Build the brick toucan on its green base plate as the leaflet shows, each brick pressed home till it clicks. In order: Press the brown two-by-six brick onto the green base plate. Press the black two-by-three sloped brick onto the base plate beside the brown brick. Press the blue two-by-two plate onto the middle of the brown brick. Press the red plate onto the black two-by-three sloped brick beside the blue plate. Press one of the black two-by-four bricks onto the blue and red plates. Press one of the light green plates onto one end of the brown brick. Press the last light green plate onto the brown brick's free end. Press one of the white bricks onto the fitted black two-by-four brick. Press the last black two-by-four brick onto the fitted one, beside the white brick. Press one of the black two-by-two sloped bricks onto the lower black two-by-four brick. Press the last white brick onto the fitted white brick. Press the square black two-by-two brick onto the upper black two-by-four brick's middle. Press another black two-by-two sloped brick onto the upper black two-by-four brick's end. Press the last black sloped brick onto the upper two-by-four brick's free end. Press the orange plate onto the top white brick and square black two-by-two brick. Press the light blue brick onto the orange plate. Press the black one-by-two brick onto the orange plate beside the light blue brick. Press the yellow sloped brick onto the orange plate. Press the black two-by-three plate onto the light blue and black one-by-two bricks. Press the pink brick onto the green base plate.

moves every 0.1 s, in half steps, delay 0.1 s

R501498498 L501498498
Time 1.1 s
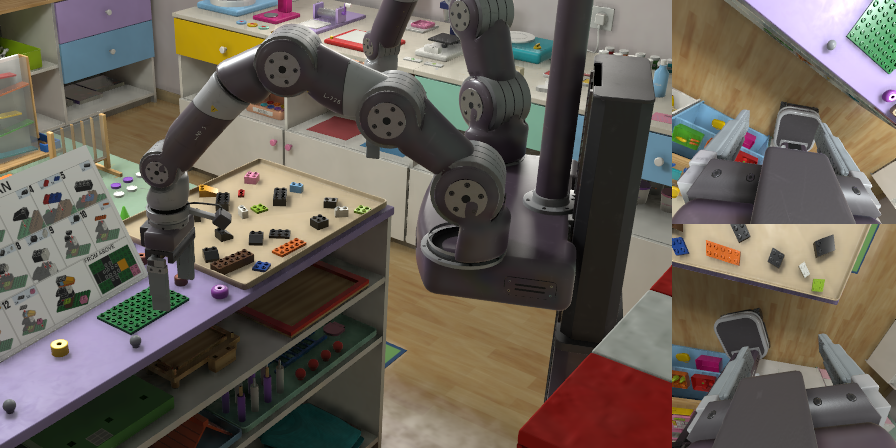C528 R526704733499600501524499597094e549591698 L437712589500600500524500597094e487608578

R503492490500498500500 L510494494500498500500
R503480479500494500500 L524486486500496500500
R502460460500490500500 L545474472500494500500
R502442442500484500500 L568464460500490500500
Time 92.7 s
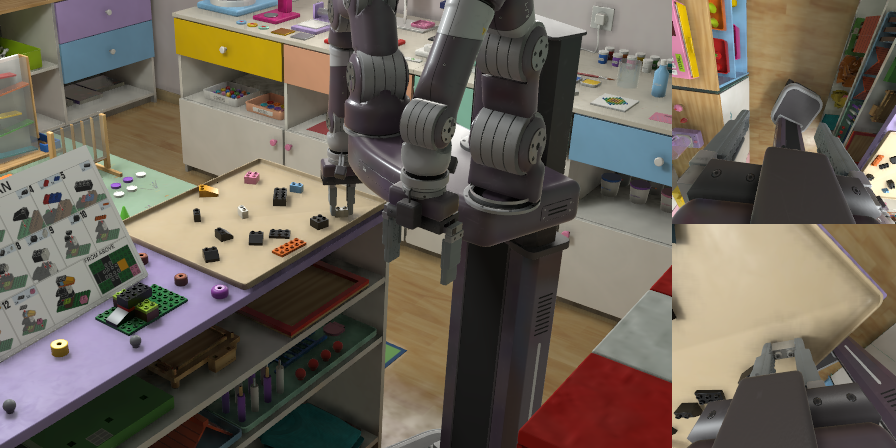C528 R507756756500600500599500515030e510631743 L535683561500600500424500564094e562573596

R497452496
R484440480500504500500
R465440460500508500500
R449460440500512500500
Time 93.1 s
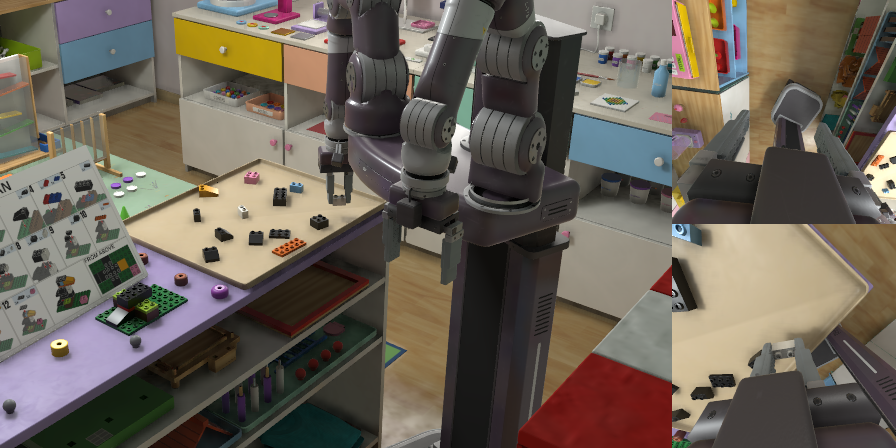C528 R504746754500600500599500513030e510623739 L536683561500600500424500564094e562573596

R436480426500516500500
R429490422500516500500
R428492419497516501500
R429492418499518502500e440492444
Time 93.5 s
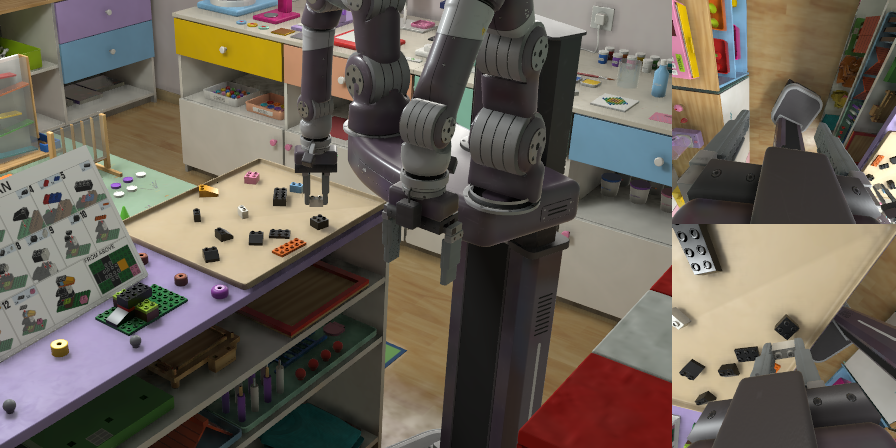C528 R490741738500600501600499501030e499616728 L535683561500600500424500565094e562573596

R431492419500516500500e445494438
R427492421500516500500e454496429
R428492419500518500500e455498432
R428492419499518502500e458498436
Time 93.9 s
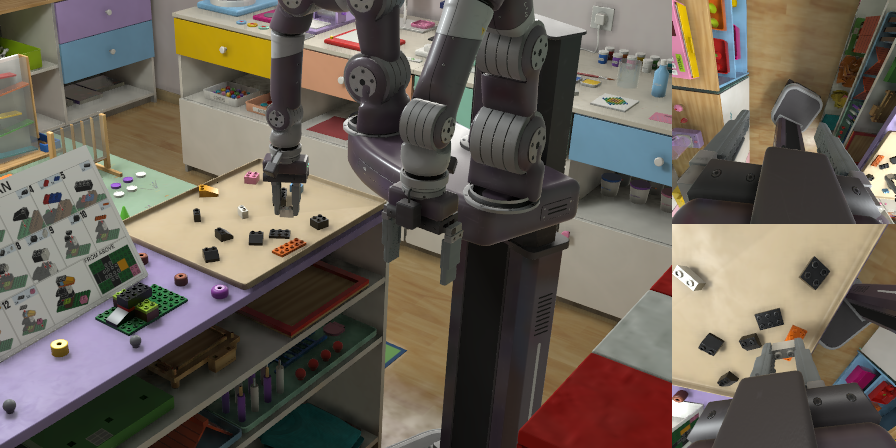C528 R474740721501600501599500489030e487615715 L535683560500600500424500565094e562573596

R428492419499516502500e461500438
R430492420497516501500e467502441
R430492420497516501500e473506442 Le502500501
R429492418497516501500
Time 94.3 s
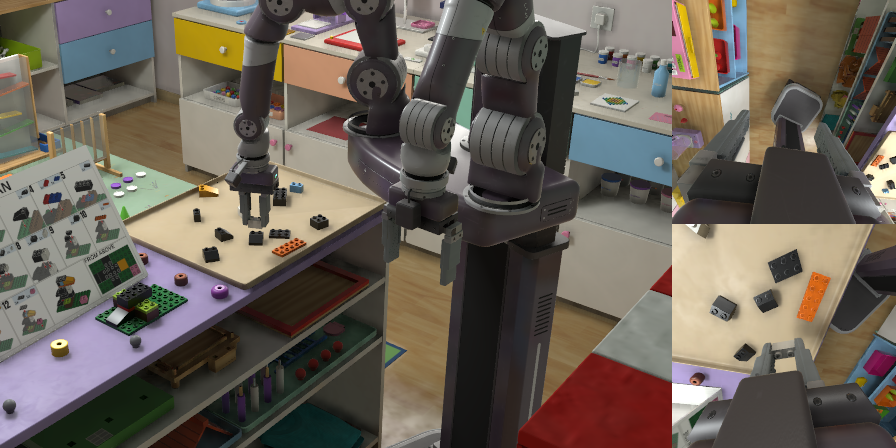C528 R458738703501600501597500476030e479614701 L535683560500600500424500565094e562573596

R428492419499518502500
R428492419499518502500
R428492419497516501500
R430492420497516501500
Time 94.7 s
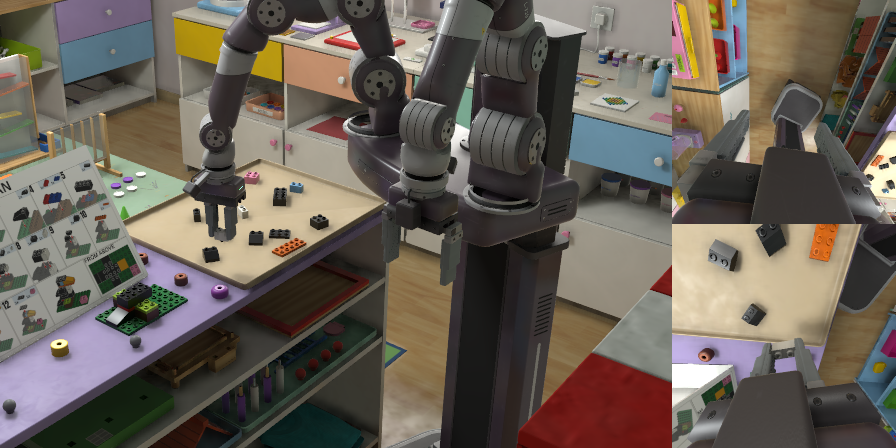C528 R442736686500600501593500464030e473616689 L535683560500600500424500565094e562573596

R430492420499518502500
R427492421499518502500
R427492421499516502500
R430492420499516502500
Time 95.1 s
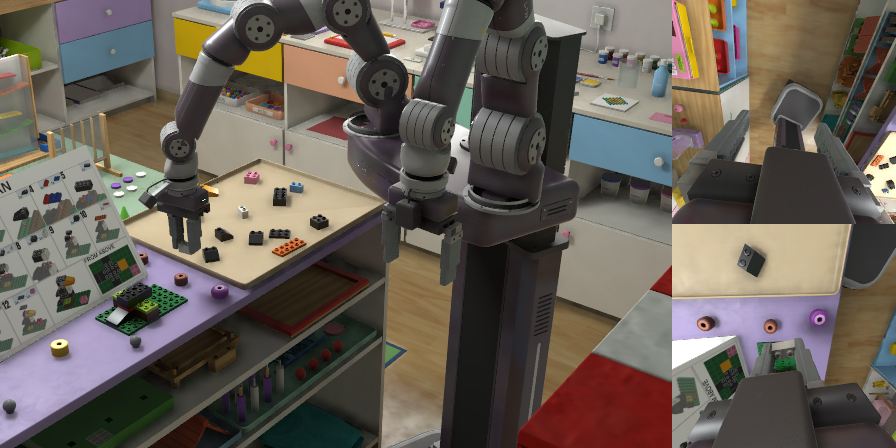C528 R426735668501600501588500452030e466621679 L535683560500600500424500565094e562573596

R431494421496516503500
R437506431496514503500
R448520444498512504500
R471530466499508502500
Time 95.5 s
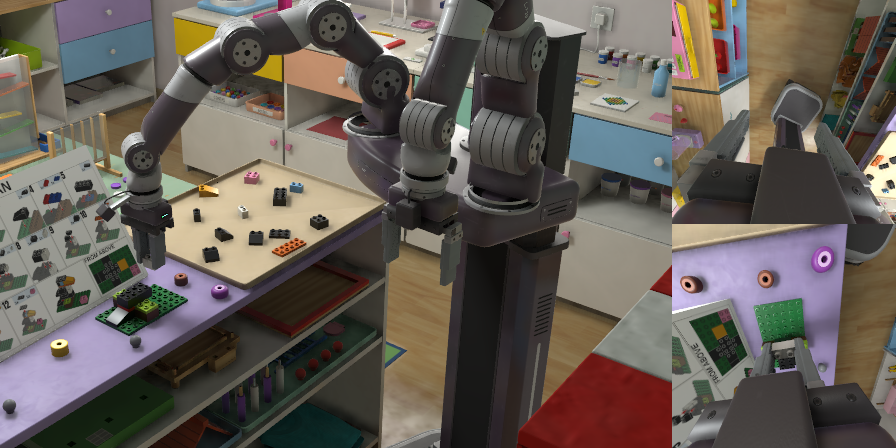C528 R411735652500600500582500443030e460630670 L535683560500600500424500565094e562573596

R490530485
R497518496
hold
hold
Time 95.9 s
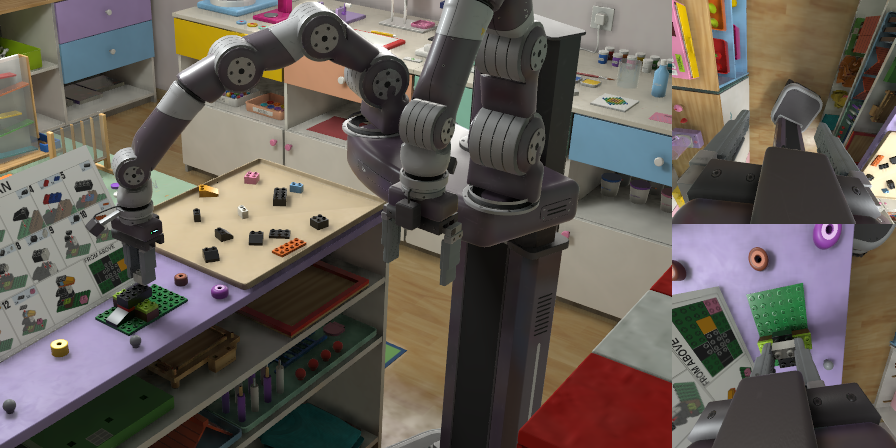C528 R408740649500600499581500441030e457637667 L535683560500600500424500565094e562573596

hold
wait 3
R504498502
hold
hold
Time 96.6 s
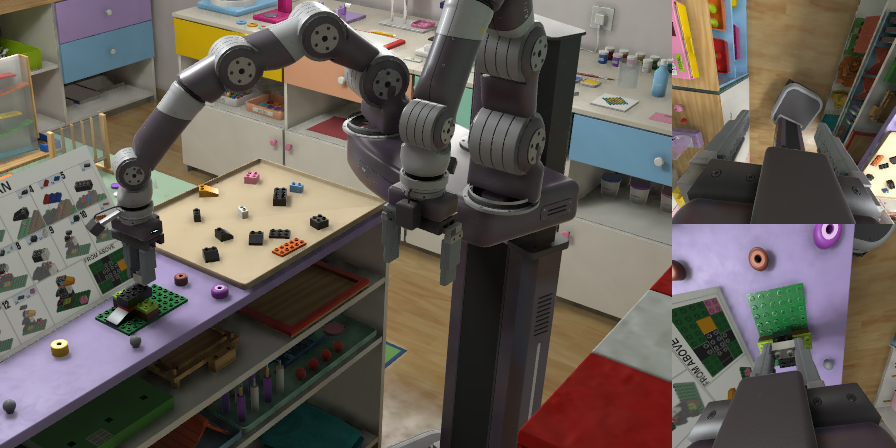C528 R408740649500600499581500441030e457637668 L535683560500600500424500564094e562573596

hold
R501502503499500502500
R500506504
R500506504
R501506503
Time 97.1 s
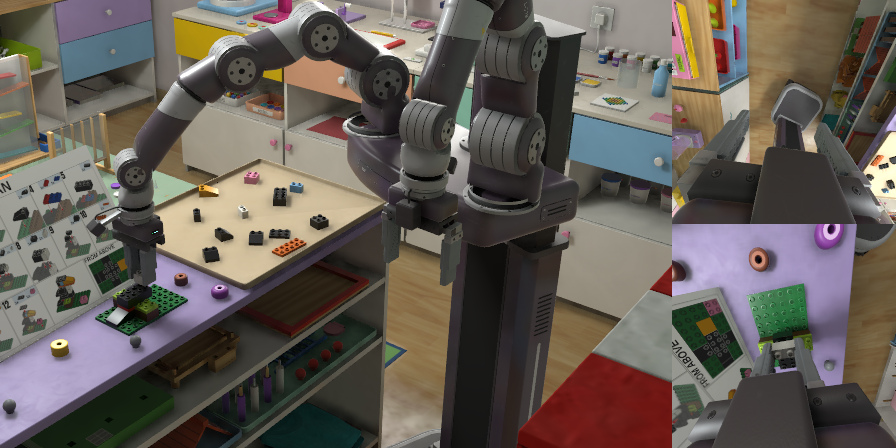C528 R408741650499600499581500441030e457638668 L535683560500600500424500565094e562573596

R501506503
R503504504
R506502501
R505502498
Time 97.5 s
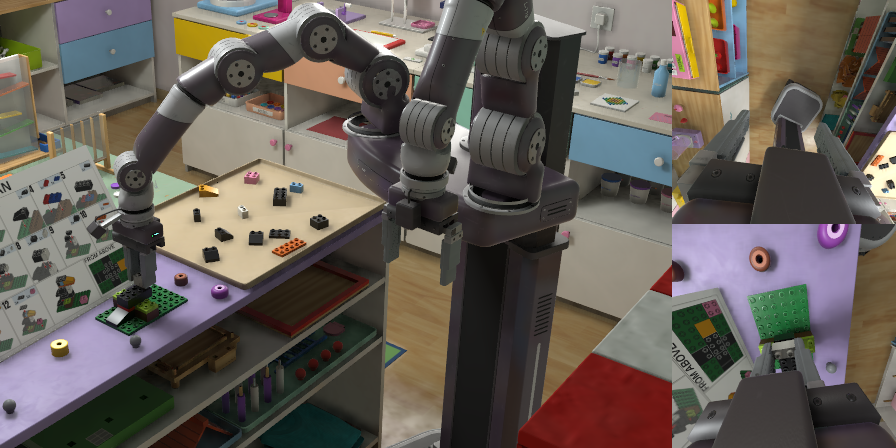C528 R408743650499600499581500441030e457639668 L535683560500600500424500564094e562573596

R503500499
R496498498
R499498502
R504498505
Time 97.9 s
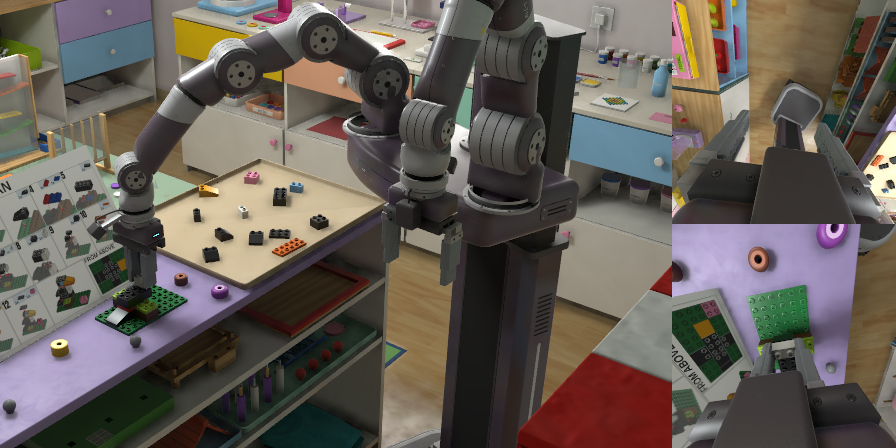C528 R408743650499600499581500441030e457639668 L535683560500600500424500565094e562573596

R505502503
R503506499
R503508499
R503510499
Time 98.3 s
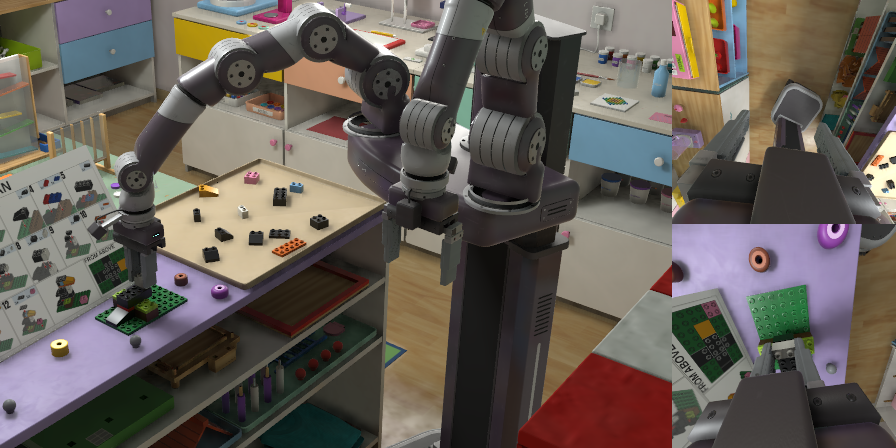C528 R408743650499600499581501441030e457639668 L535683560500600500424500565094e562573596

hold
hold
R502502501
R502498501498500499510
R502498501498500499508
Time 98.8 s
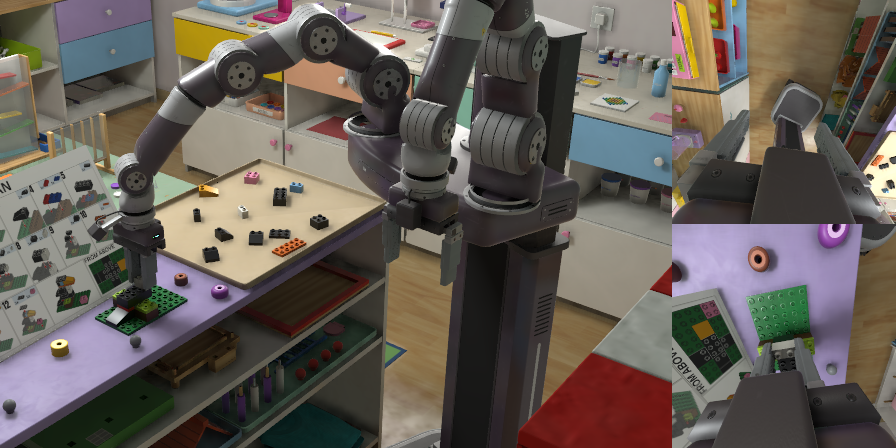C528 R408744650499600499581500441030e457639668 L535683560500600500424500565094e562573596

R502494501500500500500
R502474501
R504454505
R516450529500506500500
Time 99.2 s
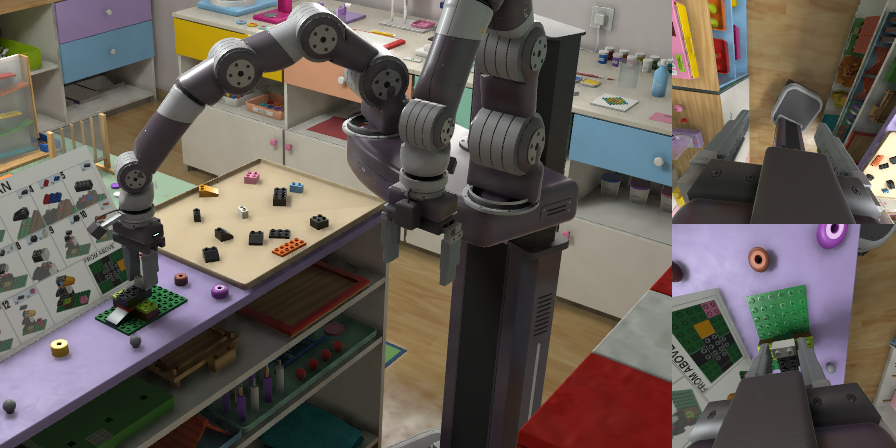C528 R408742650499600498581500441038e457638668 L535683560500600500424500564094e562573596

R531458560501512498500
R541476584501518498500
R545496596501520498500
R548506599503520499500e519480552
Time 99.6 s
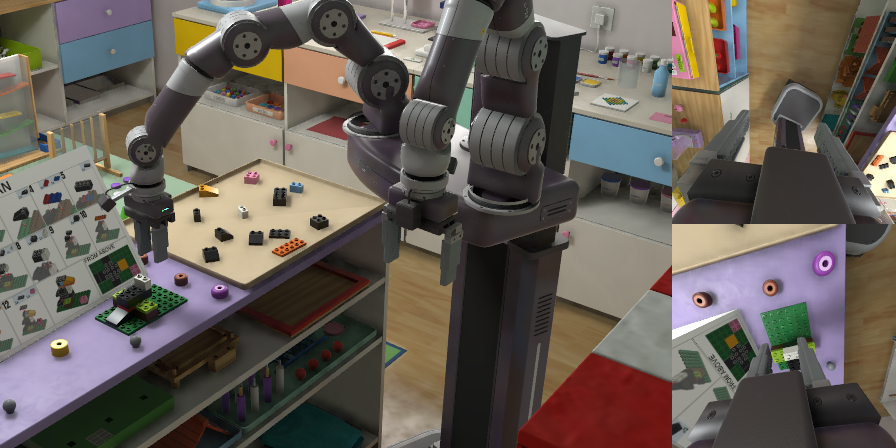C528 R414733661499600499576500435038e461626675 L535683560500600500424500565094e562573596

R550506600504522497540e519482552
R553506600502522496540e518484555
R550506600501520498520
R550506600502520501500
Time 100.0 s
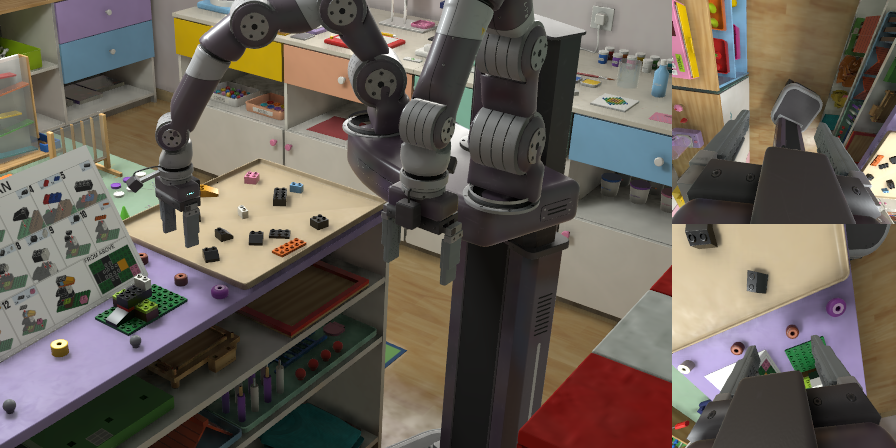C528 R424735683500600499564500423078e465621687 L535683560500600500424500564094e562573596

R550506600502522501500
R549506598501522498500
R548506599501520498500
R550506600503520499500
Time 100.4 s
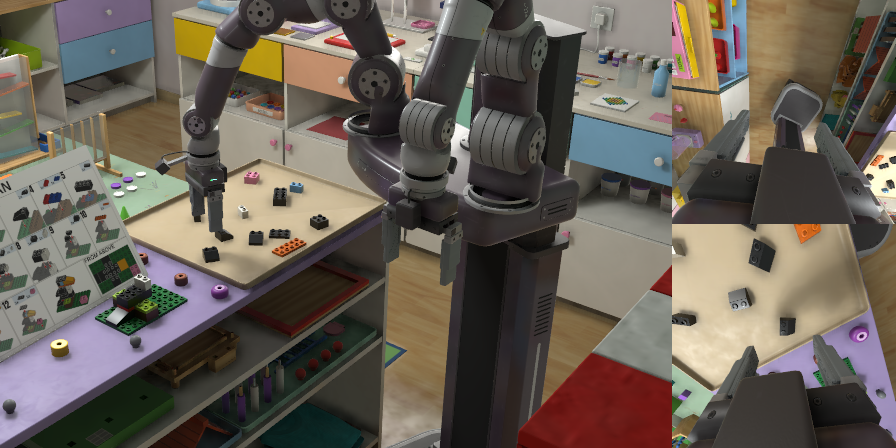C528 R435736705500600499551499414079e469619700 L535683560500600500424500564094e562573596

R550506600503522499500
R551506599501522498500
R548506599503520499500
R548506599503520499500
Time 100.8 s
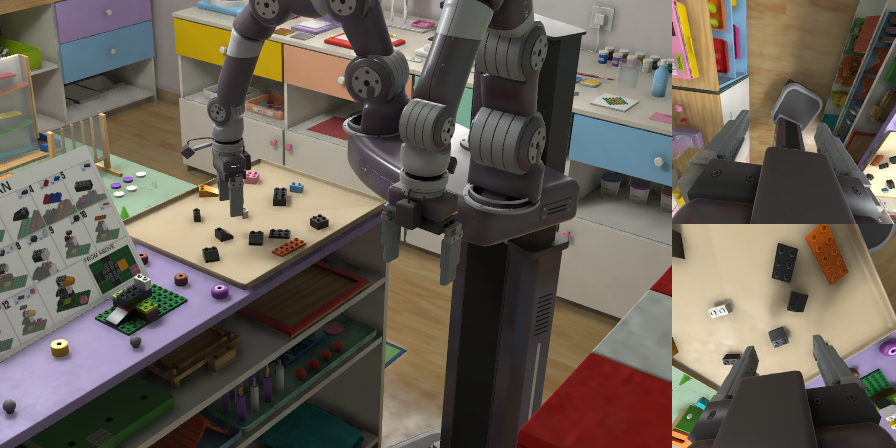C528 R446738727500600499537499407079e474619714 L535683560500600500424500565094e562573596

R548506599502522501500
R548506599502522501500
R547506601503520499500
R548508599501520498500
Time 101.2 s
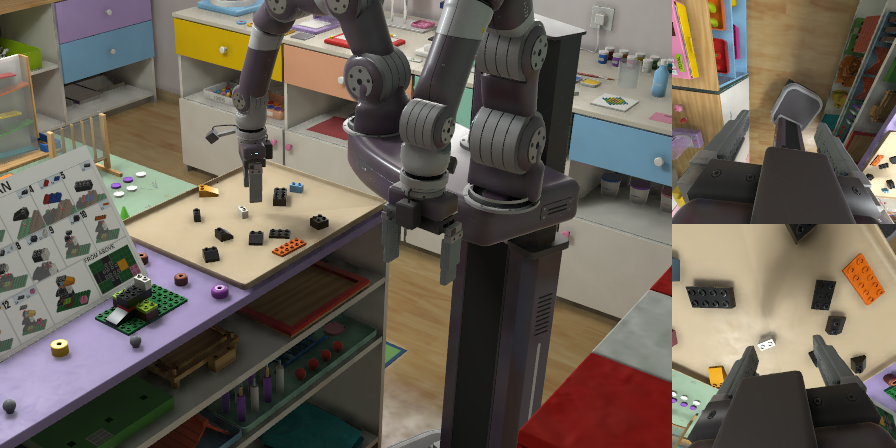C528 R456739749499600499521499402079e481621728 L535683561500600500424500565094e562573596

R547508597501522498500
R544518590503520499500
R536528577503516499500
R522534547e513544526 Le500498500
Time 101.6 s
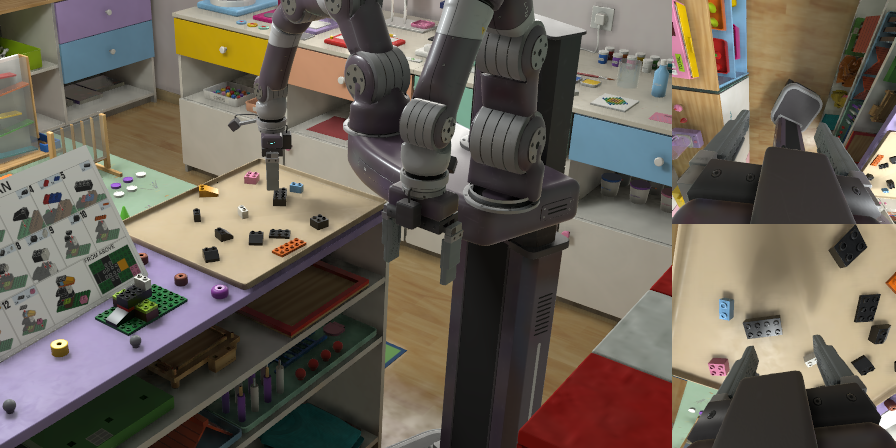C528 R466742770500600499506499400079e488626741 L535683561500600500424500564094e562573596

R512534520503504499500
R504522505
hold
hold
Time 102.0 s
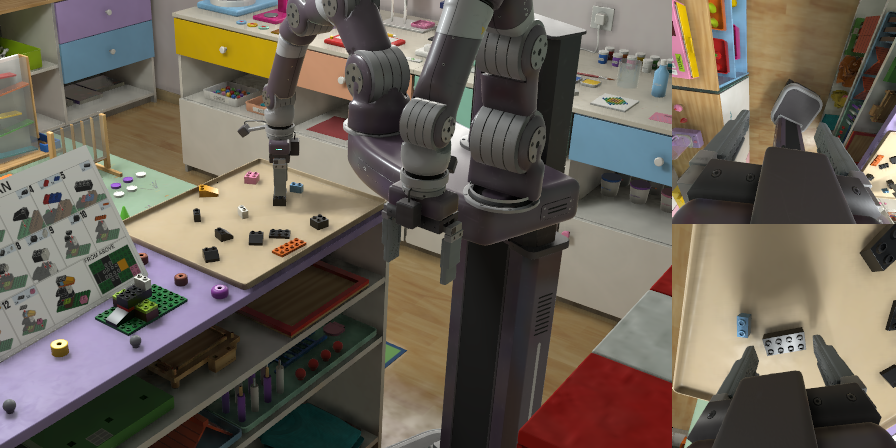C528 R469749776500600499501499400079e489633745 L535683561500600500424500564094e562572596

hold
R500512500
R498524499500502500500
R498528499
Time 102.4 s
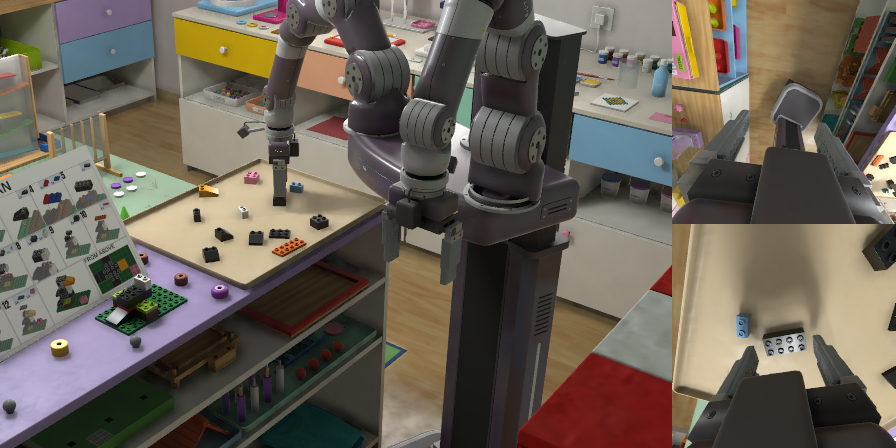C528 R469750776500600500501500400079e489635745 L535683561500600500424500565094e562572596

R499524497
R501514498
hold
hold
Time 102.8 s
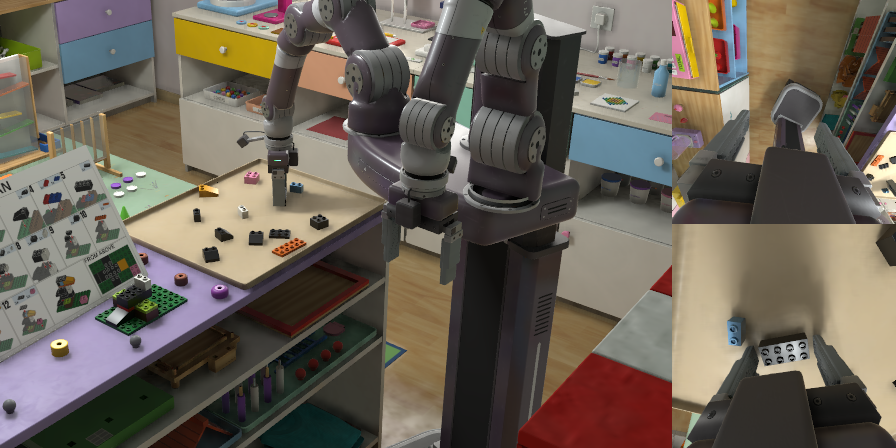C528 R469756776500600500501500400079e488639746 L535683561500600500424500564094e562572596

R501496498500500500472
hold
hold
hold
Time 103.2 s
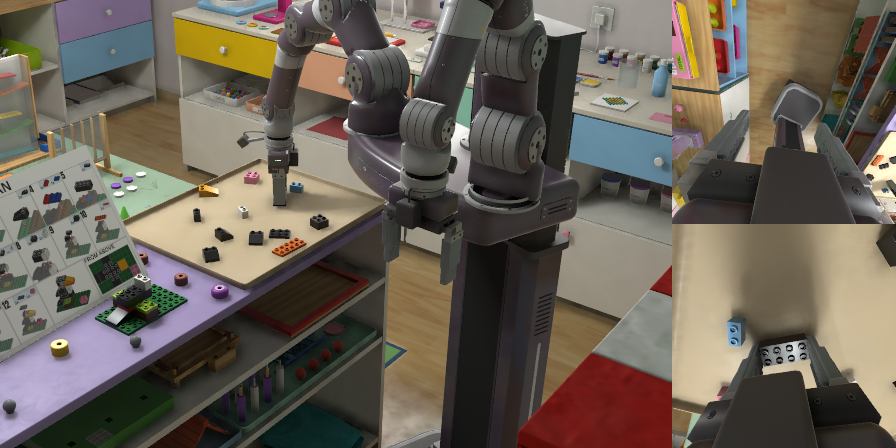C528 R469756776500600500501500400062e488639746 L535683561500600500424500564094e562572596

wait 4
R501498498
hold
hold
R501474498
R498450495
R493440476500496500500
R482440454500492500500
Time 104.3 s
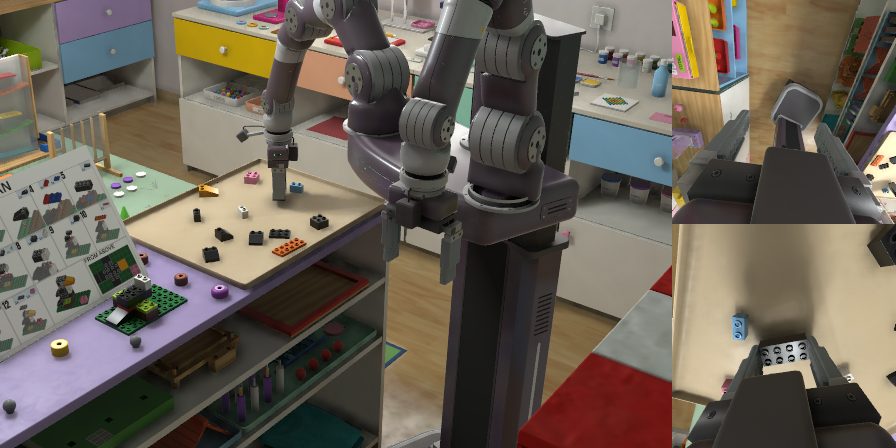C528 R468750776500600500501500400062e489634745 L535683561500600500424500565094e562572596

R468456430500486500500
R458478411498482499500
R453488403498480499500
R452488401497480501500
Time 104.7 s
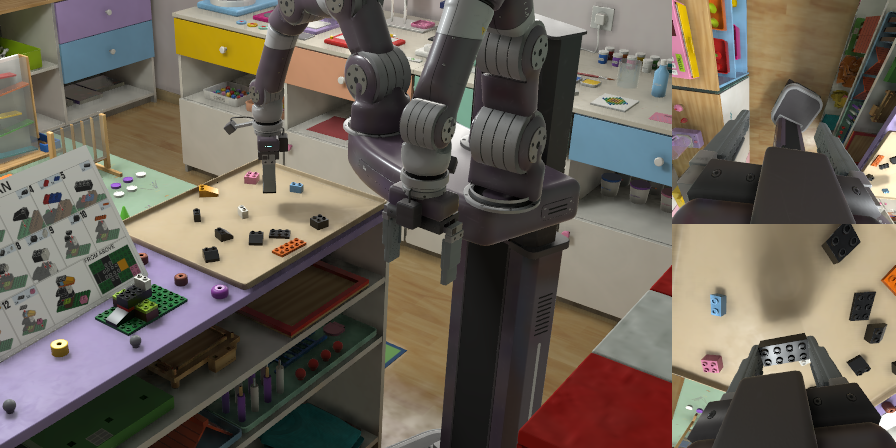C528 R462741762500600501510501401062e485624735 L535683561500600500424500564094e562572596

R453488399497480501500
R455488400499480502500
R455488400499480502500
R453488399497480501500
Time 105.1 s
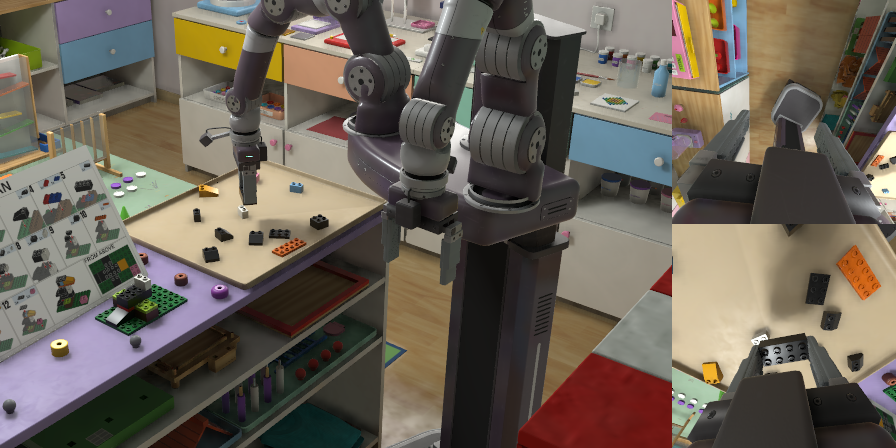C528 R451739740500600501525501403062e478620722 L535683561500600500424500564094e562572596

R453488399497480501500
R452488401497480501500
R454488402497480501500
R452488401497480501500
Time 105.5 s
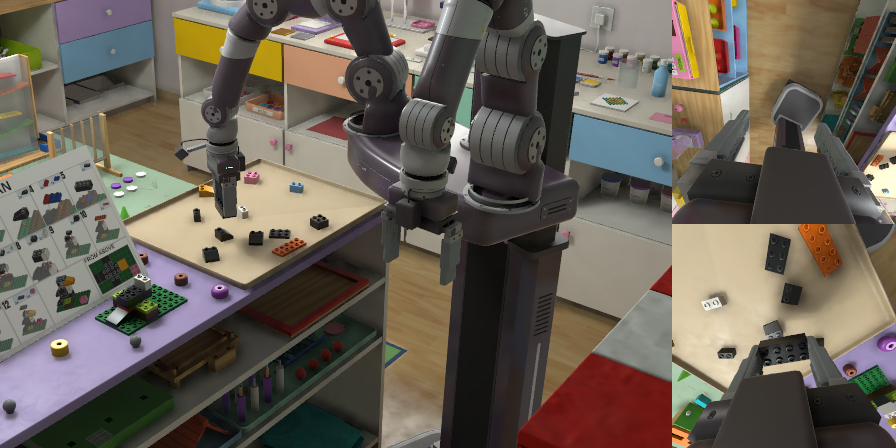C528 R440736718500600501540501408062e472618708 L535683560500600500424500565094e562572596

R452488401499480502500
R452488401500480500500e487510440 Le501500498
R454488402498480499500
R454488402497478501500
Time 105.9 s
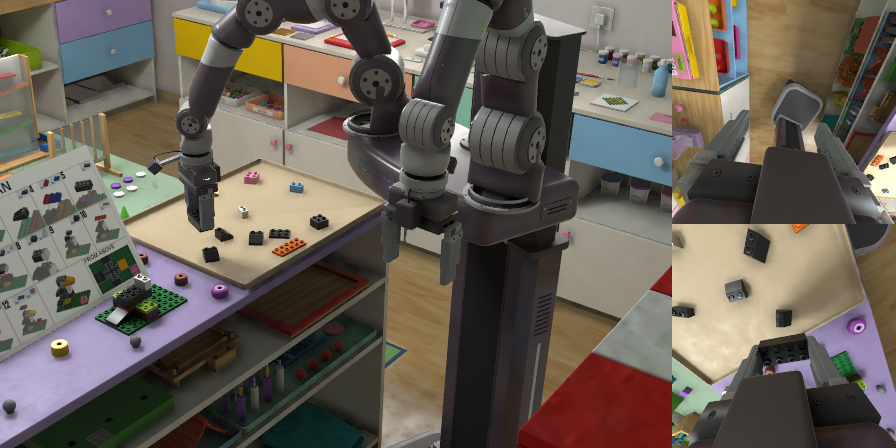C528 R429734696500600501553501415062e468619694 L535683560500600500424500565094e562572596

R452488401497478501500
R452488401497480501500
R452488401499480502500
R452488401499480502500
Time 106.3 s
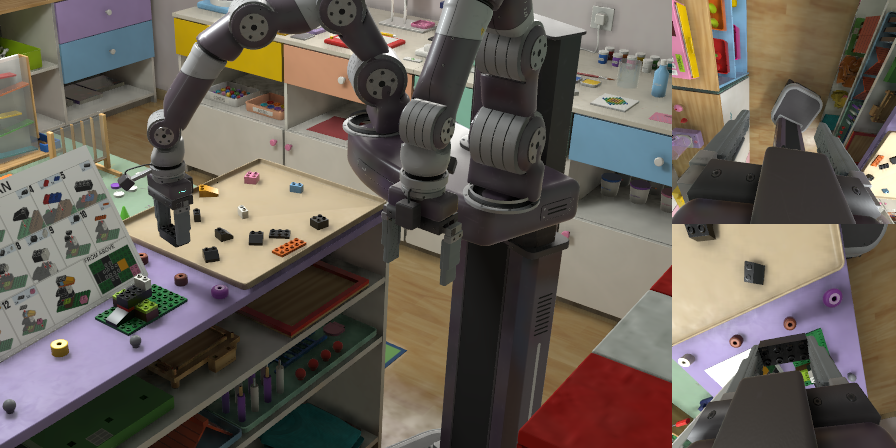C528 R419731675501600501566500425062e464622682 L535683560500600500424500565094e562572596

R452488401497480501500
R455490404497480501500
R461504417499484502500
R471520436499488502500
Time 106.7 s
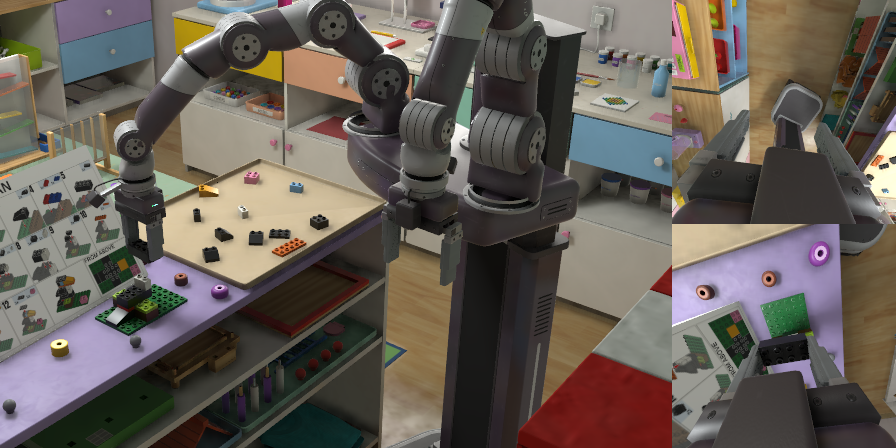C528 R408729653500600500577500436062e459629670 L535683560500600500424500565094e562572596

R484534466e484542480
R494542490e489534492
R500540500e490530497
R502532501499498502500
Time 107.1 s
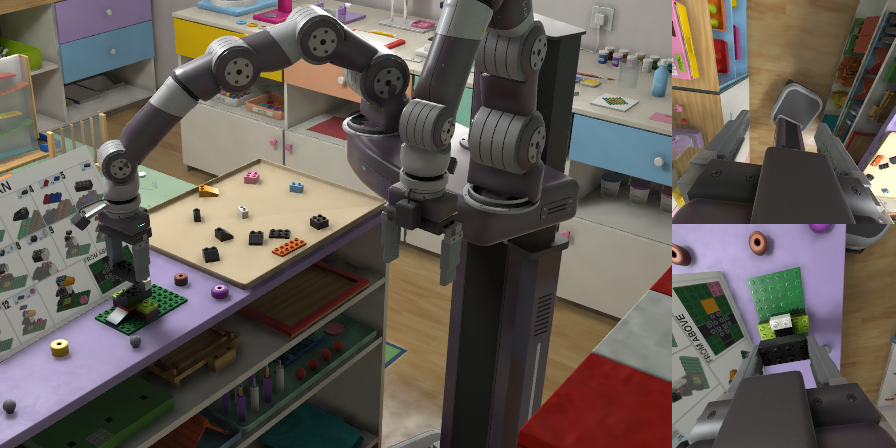C528 R404736644500600500580500440062e456638665 L535683560500600500424500565094e562572596

R502516501
hold
hold
hold
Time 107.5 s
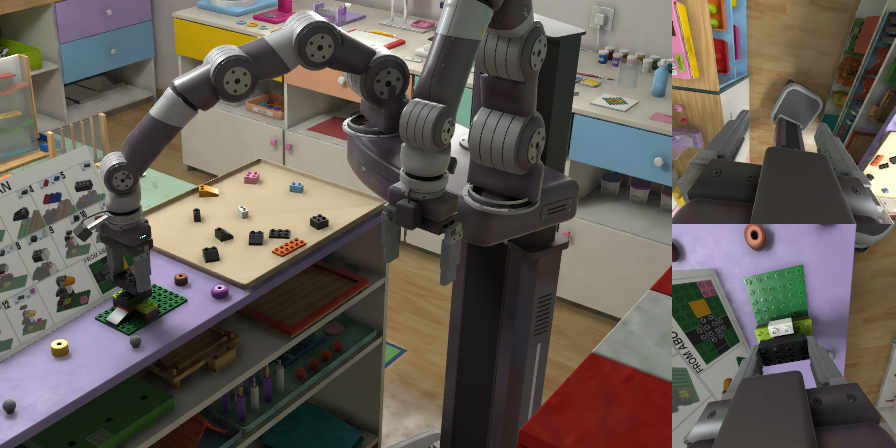C528 R404740644500600500580500441062e455641665 L535683560500600500424500564094e562572596

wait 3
R501500503
hold
R502498501
hold
hold
R505500503
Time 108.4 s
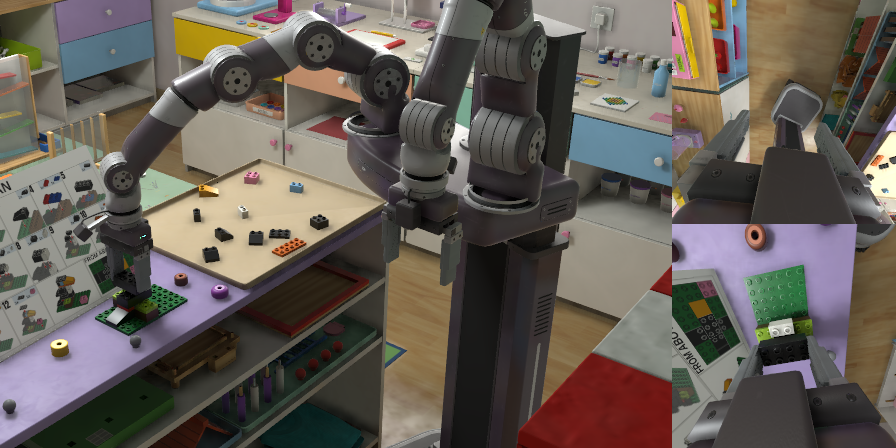C528 R404741644500600500580500441062e455641665 L535683560500600500424500564094e562572596

R508502502
R507504504
R504506505
R505506503
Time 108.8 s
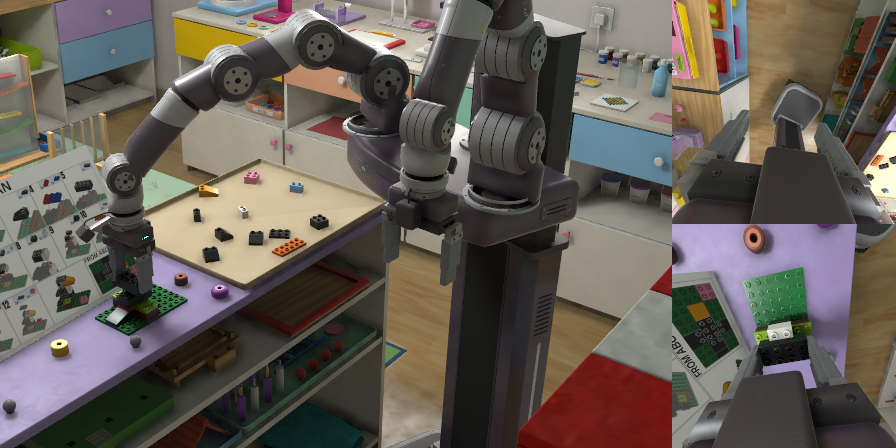C528 R405742645499600500580500441062e455641665 L535683560500600500424500564094e562572596

R504506500
R502502501
R498500504
R499504502
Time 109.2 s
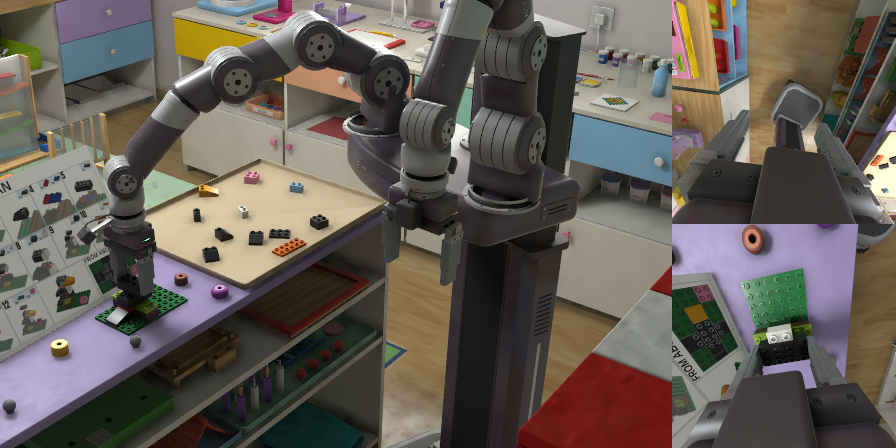C528 R405743645500600500580500441062e455642665 L535683560500600500424500564094e562572596

R501506498
R503512499
R503514499
R503514499
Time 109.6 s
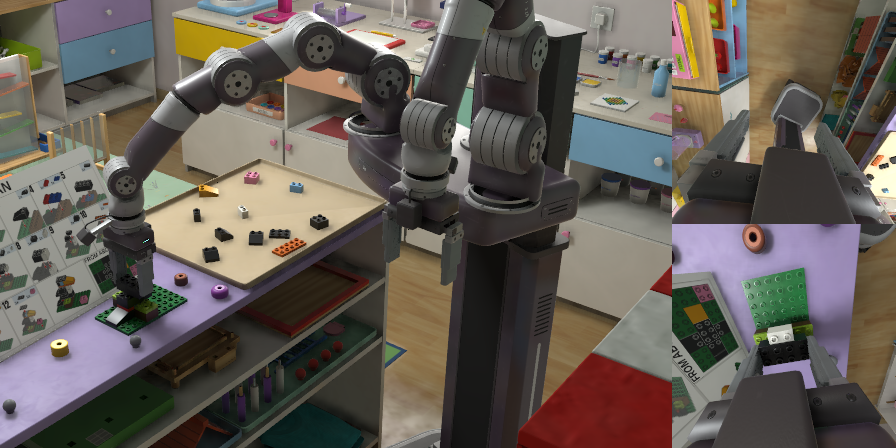C528 R405743645499600500580501441062e455643665 L536683560500600500424500564094e562572596

hold
R503510499498500499500
hold
hold
R503504499
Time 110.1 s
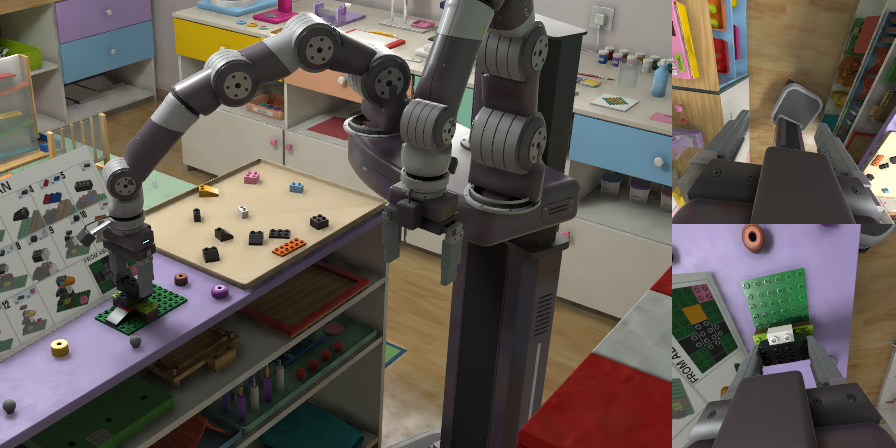C528 R405744645500600500580500441062e455643665 L536683560500600500424500565094e562573596

R503498499500500500510
R503496499500500500508
hold
hold
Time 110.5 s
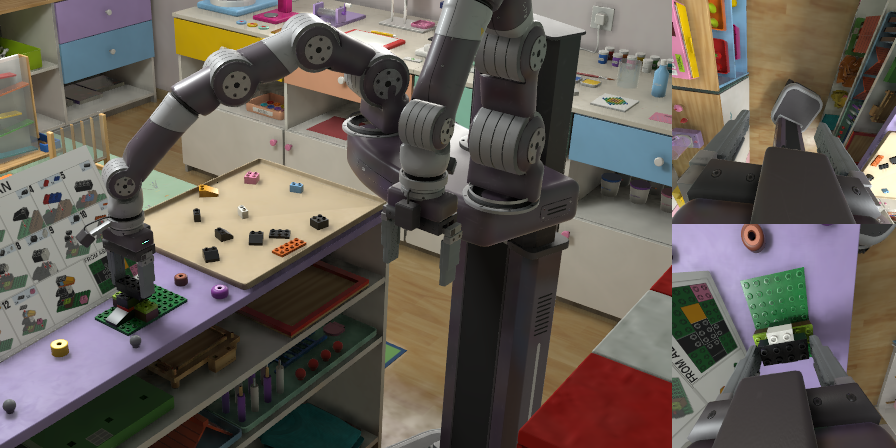C528 R405744645500600500580500441070e455643665 L535683560500600500424500564094e562573596

R504494502
R502474501
R504456505500498500500
R518452526500494500500
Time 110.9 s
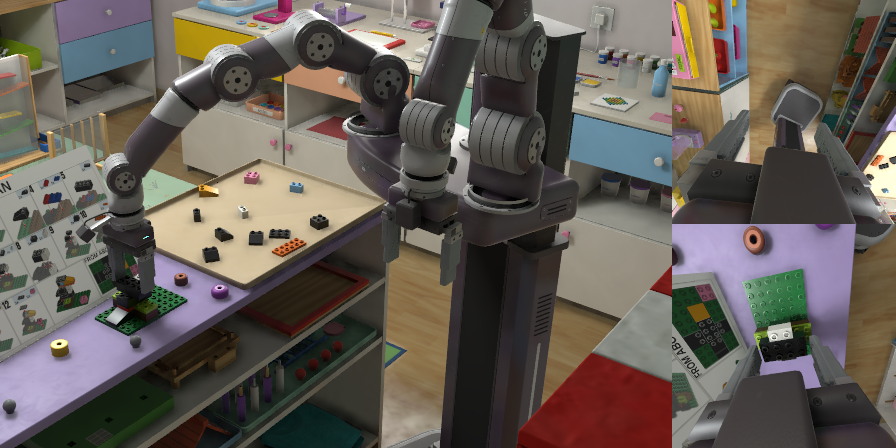C528 R405740645500600500581500441070e455641665 L535683560500600500424500564094e562572596

R535460549500488500500
R548478567500484500500
R555498578501482498460
R559508583501482498500
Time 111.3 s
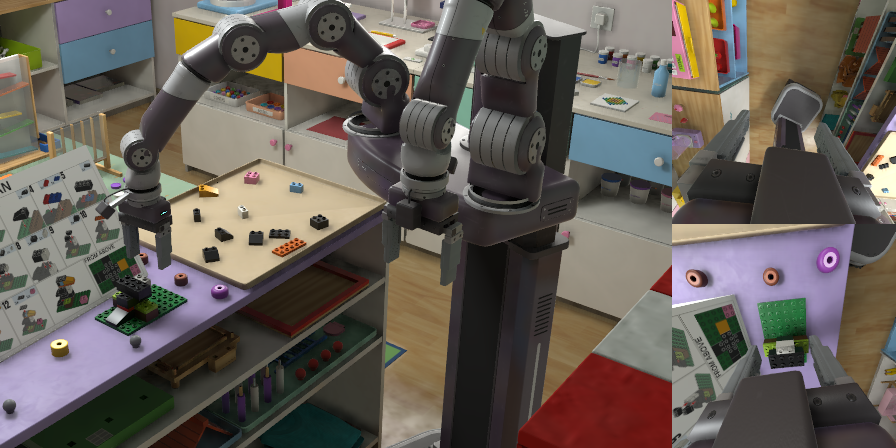C528 R413734657499600500586501449065e459628670 L535683560500600500424500565094e562572596

R558510582501482498500
R559508583501480498500
R559508583500480500500
R559508583500482500500
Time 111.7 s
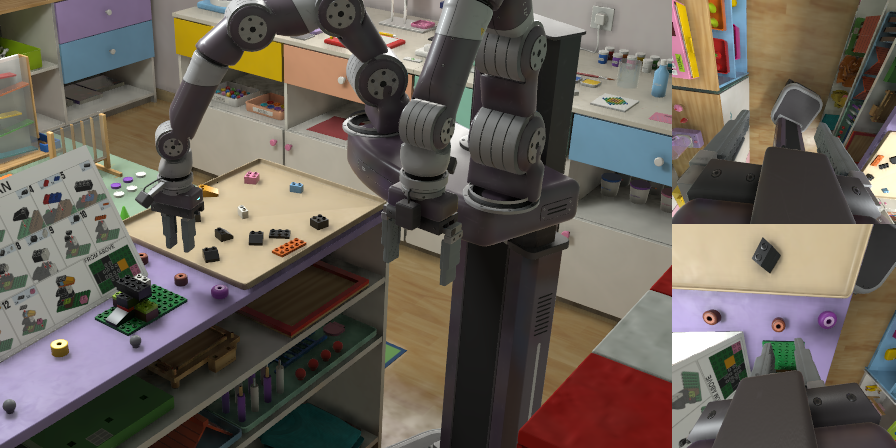C528 R426736674499600500593500462030e463622680 L535683560500600500424500564094e562572596

R559508583501480498500
R558508582501480498500
R559510583501482498500
R559510583500480500500
